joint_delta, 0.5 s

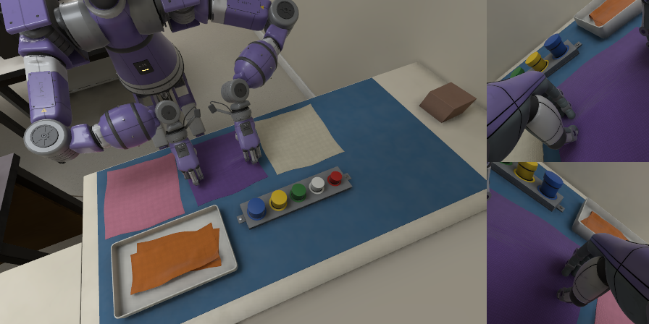R joints 96 14 -99 111 -151 92 -79, 434 62 16, -1 0 -100, 100 -1 -1, 26, tips 15 32 125, 21 68 125, 4 78 125, -13 47 121. L joints 72 72 -74 129 25 -61 72, 435 241 14, 1 0 -100, -100 1 -1, 17, tips 16 -33 122, 21 -59 125, 4 -72 124, -13 -62 122. Torso joints 410. Base. Camera 869 133 674, -53 11 -84, 34 94 -9

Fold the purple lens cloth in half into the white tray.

R501499500498500500499482t501513496i499493499m500495499r500520500 L500501500502499498501497t499498502i500497501m500506501r500512500 B500500500
